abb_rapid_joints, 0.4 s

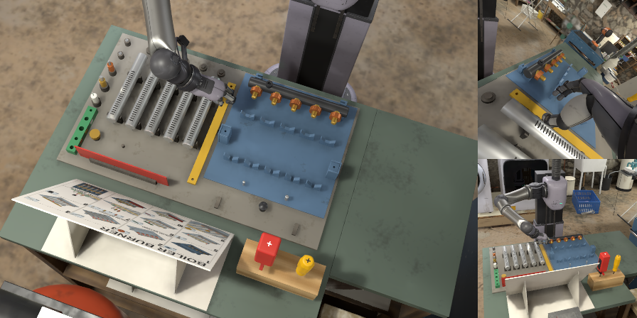R joints 88 69 82 97 -50 -74 -67, 412 -191 85, -22 4 -97, -1 100 5, 39, tips 13 17 104, 20 69 105, 5 69 105, -8 34 55. Torso joints 820. Base. Camera 1071 61 1344, -37 -11 -92, -33 94 3
MoveAbsJ [87.7,68.5,81.7,97.4,-50.1,-73.6,-67.3], vmax, fine, tool0;
g_MoveTo 39.1;
Set_thumb [12.5,17.1,104.0];
Set_index [20.0,68.6,105.2];
Set_middle [5.1,69.1,104.8];
Set_ring [-8.5,33.6,55.2];
Set_torso [819.6];
Set_base [0.0,0.0,0.0];

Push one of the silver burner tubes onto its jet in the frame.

MoveAbsJ [88.5,74.7,81.4,101.8,-56.6,-66.0,-73.2], vmax, fine, tool0;
g_MoveTo 36.9;
Set_thumb [12.5,14.0,104.2];
Set_index [20.1,63.7,105.5];
Set_middle [5.1,63.8,105.0];
Set_ring [-8.4,33.6,56.2];
